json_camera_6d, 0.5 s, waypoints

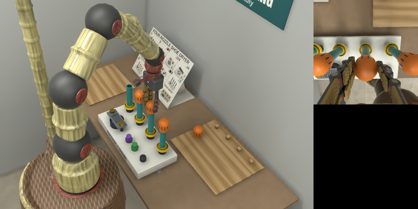R -23 2 1636, -5 73 68, 55 59 -60, 48. Base. Camera 2144, 4 -73 -69
{"arm": {"position": [-0.023, 0.002, 1.636], "rotation": [0.836, -0.345, 0.427, 0.547, 0.588, -0.596], "gripper": 0.048}, "base": [0.000, 0.000, 0.000]}

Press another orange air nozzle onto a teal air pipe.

{"arm": {"position": [-0.024, 0.016, 1.648], "rotation": [0.836, -0.346, 0.427, 0.548, 0.588, -0.596], "gripper": 0.041}, "base": [0.000, 0.000, 0.000]}
